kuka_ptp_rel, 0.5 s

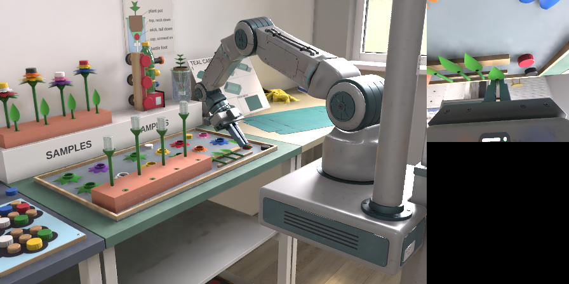R joints 12 65 -7 65 -7 92 -17, 535 -180 827, -69 -2 -72, 3 -100 0, 7. Torso joints 508. Base. Camera -346 907 1267, 65 -70 -30, -73 -68 -1

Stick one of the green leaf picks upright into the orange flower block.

PTP_REL {A1 -5.62, A2 -19.47, A3 3.12, A4 28.48, A5 4.07, A6 -24.71, A7 6.38}
GRIP(5.5)
